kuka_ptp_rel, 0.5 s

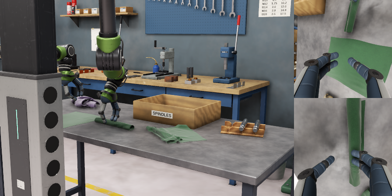R joints -35 4 77 25 -111 40, 339 9 42, 2 0 -100, 100 -5 2, 41, tips 0 -30 146, 12 28 147, -12 28 147. L joints 13 -24 119 7 -111 -13, 337 232 137, 44 -16 -88, -90 -7 -43, 23, tips 0 21 146, 12 -19 146, -12 -19 147. Torso joints 840. Base. Camera -971 -1191 458, 79 59 -17, 60 -80 0

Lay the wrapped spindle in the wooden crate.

R: PTP_REL {A1 1.53, A2 2.45, A3 -3.01, A4 -0.89, A5 -0.10, A6 -1.72}
R: GRIP(42.5)
R: SET_index({index_x 0.0, index_y 1.0, index_z -0.4})
R: SET_middle({middle_x 0.0, middle_y 1.0, middle_z -0.2})
L: GRIP(22.9)
